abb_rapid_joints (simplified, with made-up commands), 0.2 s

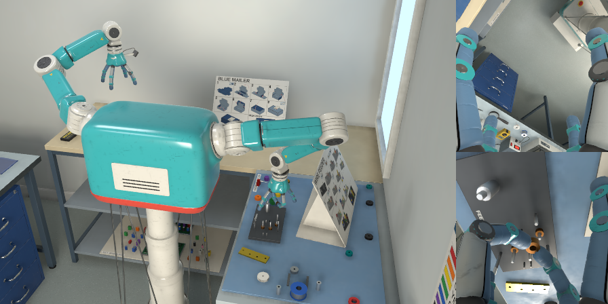R joints 50 98 -98 136 -122 49 27, 216 -413 99, -1 1 -100, -83 -56 0, 8, tips 0 -11 111, 77 0 122, 0 11 111, -78 0 121. L joints 92 73 -55 100 -69 112 -37, 415 308 486, 0 0 -100, 0 -100 0, 126, tips 0 73 123, 73 0 123, 0 -73 123, -73 0 123. Torso joints 600. Base. Camera -1265 -545 1175, 85 19 -49, 22 -98 0
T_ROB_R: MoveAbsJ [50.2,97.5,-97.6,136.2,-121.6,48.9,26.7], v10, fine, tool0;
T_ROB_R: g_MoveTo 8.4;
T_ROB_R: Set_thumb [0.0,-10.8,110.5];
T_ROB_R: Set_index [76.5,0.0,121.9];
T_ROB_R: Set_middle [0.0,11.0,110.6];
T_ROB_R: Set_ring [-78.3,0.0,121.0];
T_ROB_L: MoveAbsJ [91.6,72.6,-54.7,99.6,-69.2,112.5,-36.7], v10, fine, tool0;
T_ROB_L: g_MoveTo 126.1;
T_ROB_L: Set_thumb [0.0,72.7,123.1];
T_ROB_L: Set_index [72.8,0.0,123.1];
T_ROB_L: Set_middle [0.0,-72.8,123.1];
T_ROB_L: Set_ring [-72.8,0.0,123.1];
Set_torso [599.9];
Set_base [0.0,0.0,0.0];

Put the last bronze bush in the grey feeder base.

T_ROB_R: MoveAbsJ [48.8,97.3,-98.2,136.9,-124.4,48.6,26.8], v60, fine, tool0;
T_ROB_R: g_MoveTo 0.0;
T_ROB_R: Set_thumb [0.0,-4.9,106.4];
T_ROB_R: Set_index [76.4,0.0,121.9];
T_ROB_R: Set_middle [0.0,1.1,104.5];
T_ROB_R: Set_ring [-77.9,0.0,121.2];
